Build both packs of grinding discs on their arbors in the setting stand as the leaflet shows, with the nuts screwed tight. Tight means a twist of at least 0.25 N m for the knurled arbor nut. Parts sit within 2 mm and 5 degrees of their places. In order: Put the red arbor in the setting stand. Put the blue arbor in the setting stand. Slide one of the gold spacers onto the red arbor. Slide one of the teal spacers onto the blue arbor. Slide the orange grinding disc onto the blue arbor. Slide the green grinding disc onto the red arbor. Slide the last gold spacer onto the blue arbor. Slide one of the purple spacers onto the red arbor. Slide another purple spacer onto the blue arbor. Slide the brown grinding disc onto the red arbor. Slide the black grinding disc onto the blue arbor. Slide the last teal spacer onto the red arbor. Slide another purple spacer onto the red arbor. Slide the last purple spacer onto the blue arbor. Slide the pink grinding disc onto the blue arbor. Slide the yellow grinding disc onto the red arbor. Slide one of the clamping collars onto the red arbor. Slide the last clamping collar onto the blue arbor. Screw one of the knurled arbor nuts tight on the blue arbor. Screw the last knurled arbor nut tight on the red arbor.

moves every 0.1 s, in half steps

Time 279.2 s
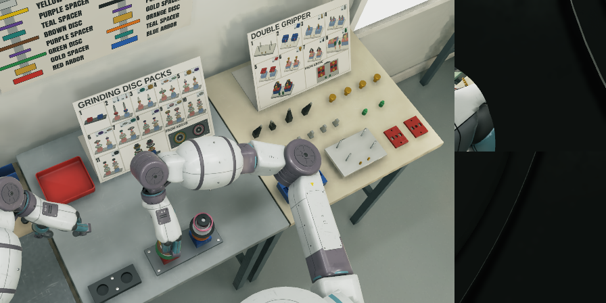C561 R498885381499600499532500405019t524530633i525585635m509554593e588859433 L428869374501600500401501489029t524476633i525408635m509446592e407840270

Rt500500499i500498499
R500500500500508500500t501508498i501492497m500500497
R499500502498546499500t502516496i503486494m500499496e545490508
R499500504498586499500t502516495i503485493
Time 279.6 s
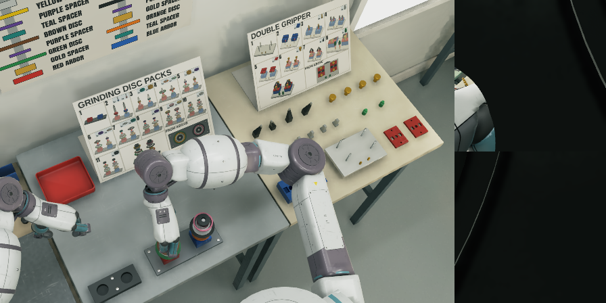C561 R497885381500600499512499401017t524531633i526583634m509554589e591858434 L428870374501600500401501489029t524476633i525408635m509446592e407840270

R502500507500610500500t502517494i503483493m500500496e618478514
R503502505500616500500m500500496
R502502504499610502500t502517494m500500496e618464501
R503502503500602503500m500500496
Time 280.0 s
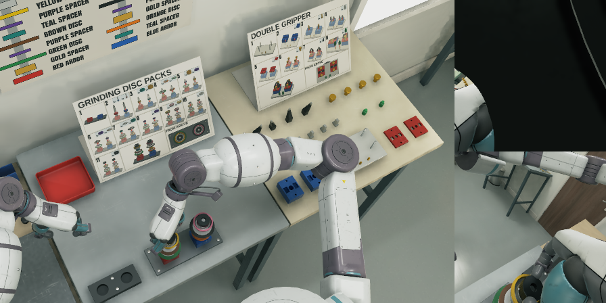C561 R497885381501600499438500422016t524532633i526583635m509554585e613852435 L428869374501600500401501489029t524476633i525408635m509446592e407840270

R503502503500594503500
R503502503500586503500m500500496e570442485
R503502503500580503500
R503502503502578501500m500501497
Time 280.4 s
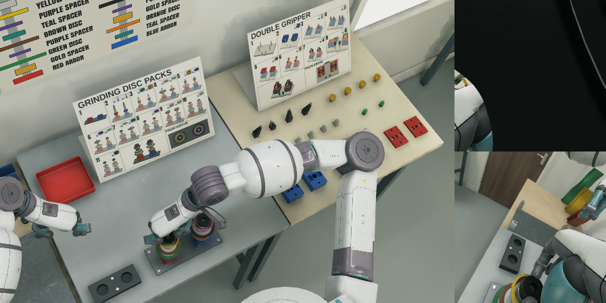C561 R498885382500600499406499465016t524532633i526583635m509554581e628840433 L428869374501600500401501489029t524476633i525408635m509446592e407840270

R504502501500578500500e520440482
R504502501500580500500e499460489
R504502501503582500500e474488500
R503502500503586500500
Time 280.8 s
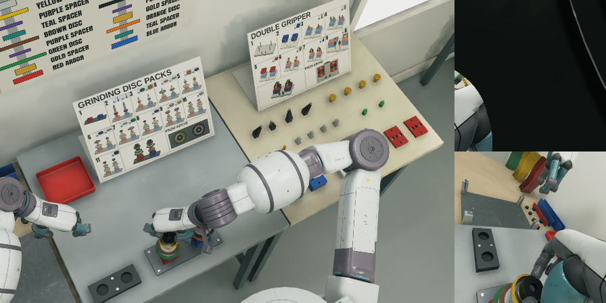C561 R499885382499600498404499527016t524532633i526583635m509555579e628833431 L428869374501600500401501489029t524476633i525408635m509446592e407840270

R503502500501590498500
R503502500501596498500
R503502500503600497500e398428476
R497500500500464500500
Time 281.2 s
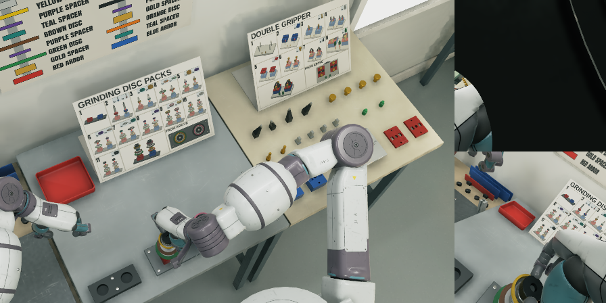C561 R499885381498600498438501579016t523532633i526583635m509555579e613823428 L428869374501600500401501489029t524476633i525408635m509446592e407840270

hold
hold
hold
hold
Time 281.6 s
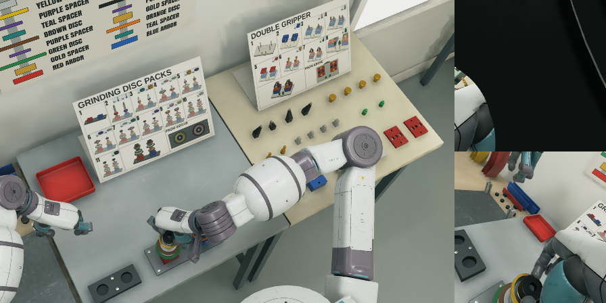C561 R499885382498600497414500551017t527532633i526583635m509555579e621829430 L429869375500600500401500489029t524476633i525408635m509446592e407840270

hold
hold
hold
R500500500500512500500
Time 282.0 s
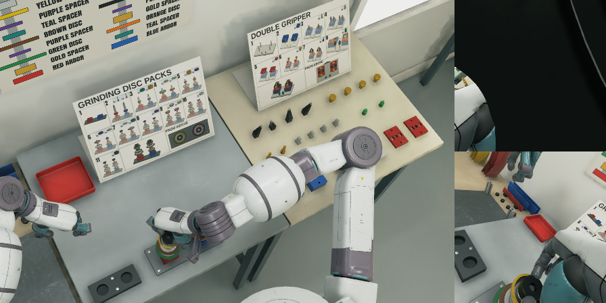C561 R499885382498600497415500552017t526532633i526583635m509555579e622830430 L429869374501600500401501489029t524476633i525408635m509446592e407840270

R500500500501526498500e478474492
R501500498501534498500
R501500498501534498500
R500500500500534500500
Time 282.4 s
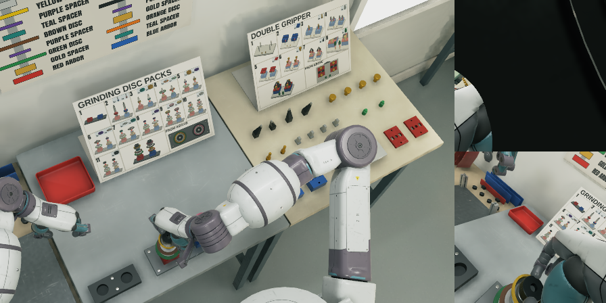C561 R499885381498600498427500568016t523532633i526583635m509555579e616825429 L428869374501600500401501489029t524476633i525408635m509446592e407840270

R500500500498534499500
R502500501500534497500e463472488
R502500501500534497500
R502500501500526497500
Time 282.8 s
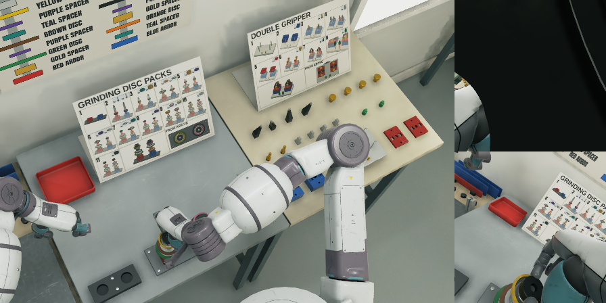C561 R499885381498600498447501585016t523532633i526583635m509555579e610820427 L428869374501600500401501489029t524476633i525408635m509446592e407840270

R502500501500518497500
R502500501500514497500
R500500500501512498500
R500500500500512500500
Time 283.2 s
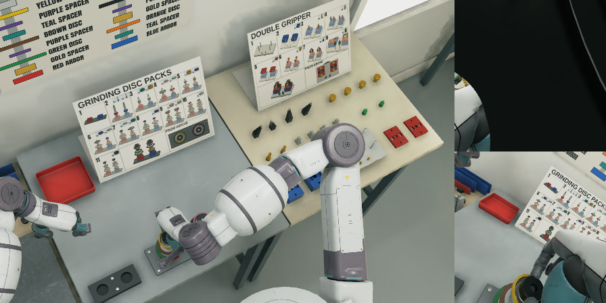C561 R499885381498600499454500589016t522532633i526583635m509555579e606818426 L428869374501600500401501489029t524476633i525408635m509446592e407840270

R502500501498512499500
hold
hold
R502500501498512499500
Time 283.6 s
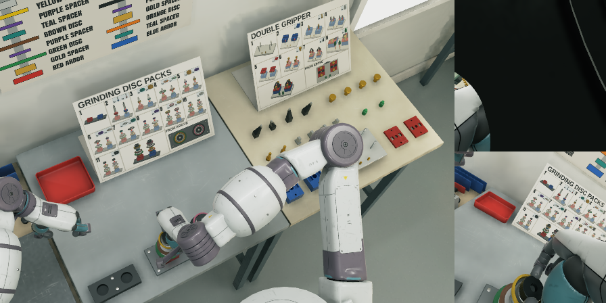C561 R499885381498600498458501591016t522532633i526583635m509555579e604818426 L428869374501600500401501489029t524476633i525408635m509446592e407840270

R502500501498522499500
R500500500498526499500e472480487
R501500498498526499500
R501500498498526499500
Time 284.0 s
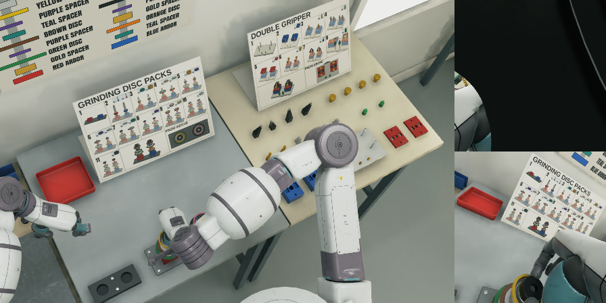C561 R499885381498600498474502597016t522532633i527583635m509555579e600815424 L428869374501600500401501489029t524476633i525408635m509446592e407840270

R503498500500524497500
R502498501500516497500
hold
Rt506516493m500501499
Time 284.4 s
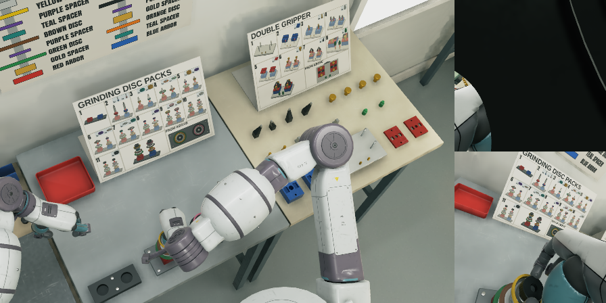C561 R499885381499600498483502598016t521532633i527583635m509555579e596814423 L428869374501600500401501489029t524476633i525408635m509446592e407840270

hold
R500500500500500500500
hold
hold
hold
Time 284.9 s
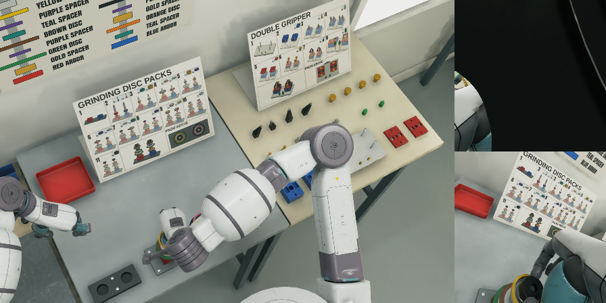C561 R499885381499600499482501598017t522532633i527583635m509556578e596814423 L428869374501600500401501489029t524476633i525408635m509446592e407840270

Rt505514495i502485494
Rt502506498i500493498
R502498501497504500500t500499500i500500501
Ri500501500
hold
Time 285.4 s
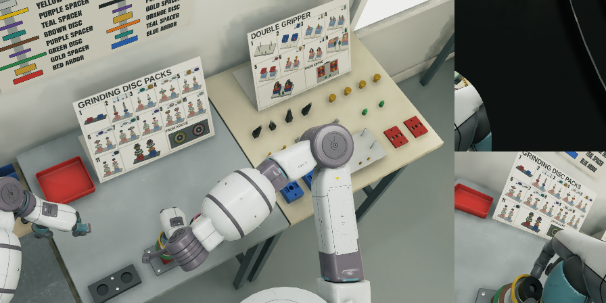C561 R499885381498600498483502599019t522531634i526584636m509556578e597814423 L428869374501600500401501489029t524476633i525408635m509446592e407840270

R500500500500502500500t500499499i500501499
Rt500498500i500502500
Rt501493501i499507500m500499503
Rt499490504i498510502m500498508
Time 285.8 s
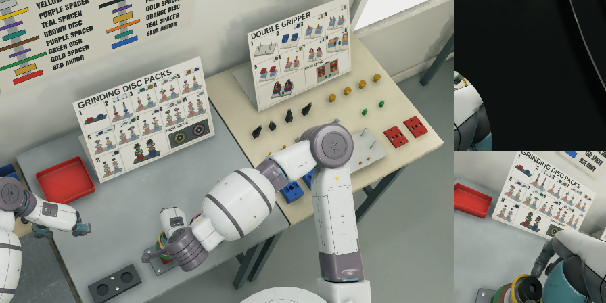C561 R499885381498600498484502599023t522528634i526588636m509556579e596814423 L428869374501600500401501489029t524476633i525408635m509446592e407840270

Rt499489509i496510508m500498509
Rt498491513i496509512m500499509
Rt500493514i498506515m500501507
Rt502495510
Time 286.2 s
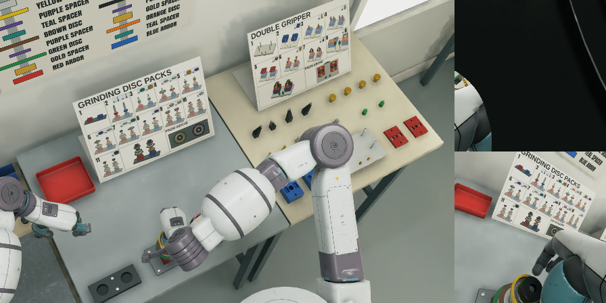C561 R499885381498600498484502599041t521516645i522600646m509553589e596814423 L428869374501600500401501489029t524476633i525408635m509446592e407840270

Rt503497505i500502505
Ri500503502m500500501
hold
Rt500498500
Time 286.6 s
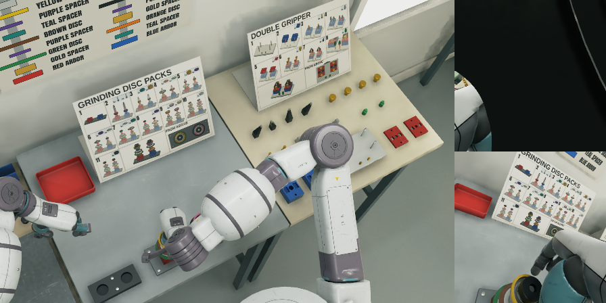C561 R499885381498600498484502599047t523512653i522605655m509554593e596814423 L428869374501600500401501489029t524476633i525408635m509446592e407840270

Rt499498500
Rt498499500
hold
hold
R500498500
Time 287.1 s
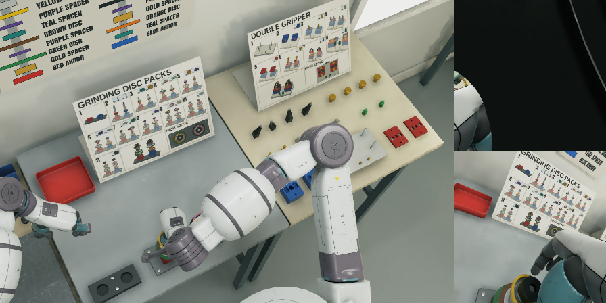C561 R499885381498600498484502599049t522511653i522605655m509554593e596814423 L428869374501600500401501489029t524476633i525408635m509446592e407840270

R500496500
R504480501500494500500
R513462503500486500500
R527442504500478500500
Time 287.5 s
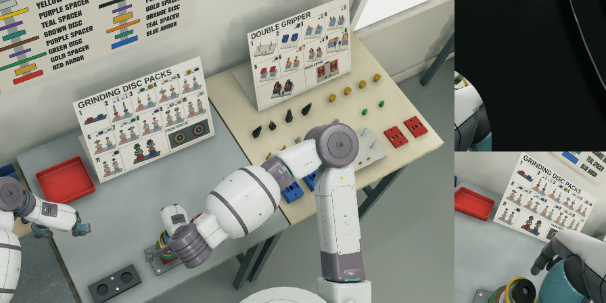C561 R501880381499600498477502597049t522511653i522605655m509554593e600813423 L428869374501600500401501489029t524476633i525408635m509446592e407840270

R542428509500472500500e588484500
R554420510500466500500
R560418513500464500500e609514506
R560430513498464499500e595542516
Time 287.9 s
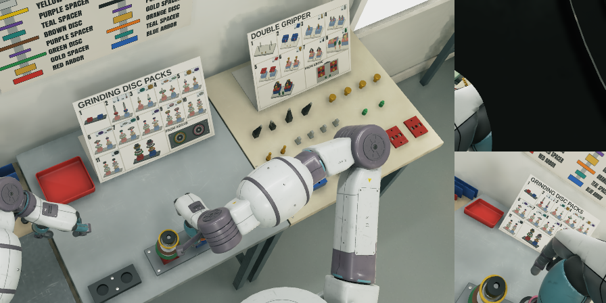C561 R510865383499600498457501590049t522511653i522605655m509554593e619812423 L428869374501600500401501489029t524476633i525408635m509446592e407840270

R555442514498466499500e587546514
R542466511498470499500
R529490506500476500500
R514504501500484500500
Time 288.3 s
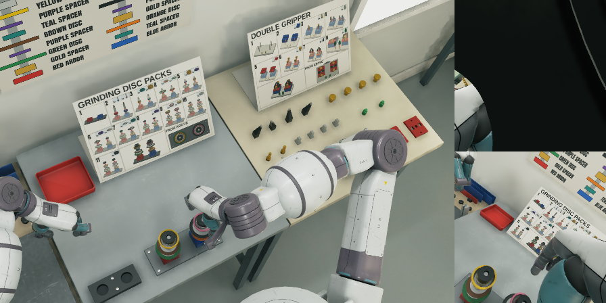C561 R520857385499600499438500578049t522511653i522605655m509554593e634820425 L428869374501600500401501489029t524476633i525408635m509446592e407840270

hold
hold
hold
hold
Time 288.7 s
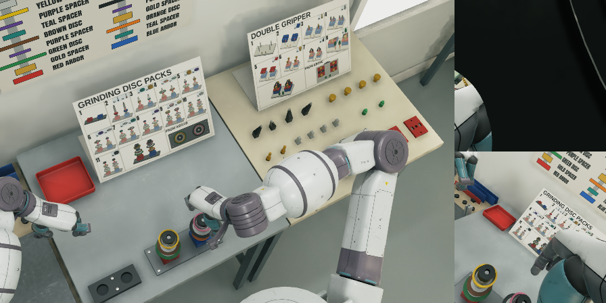C561 R520857386499600499436501577049t522511653i522605655m509554593e636821425 L428869374501600500401501489029t524476633i525408635m509446592e407840270

hold
hold
hold
hold
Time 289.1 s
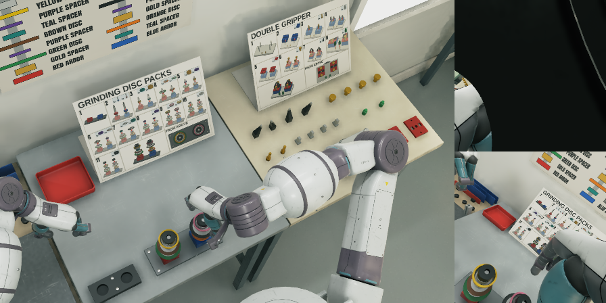C561 R520857386499600499437501577049t522511653i522605655m509554593e636821425 L428869374501600500401501489029t524476633i525408635m509446592e407840270

hold
hold
hold
hold
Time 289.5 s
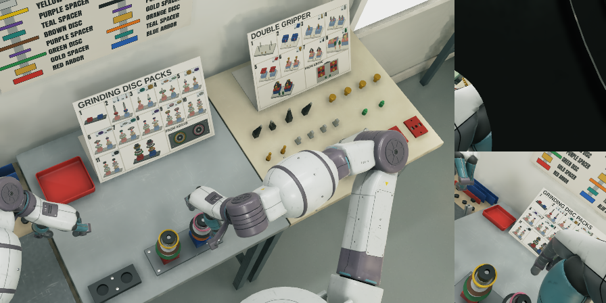C561 R520857386499600499437501577049t522511653i522605655m509554593e636821425 L428869374501600500401501489029t524476633i525408635m509446592e407840270

done
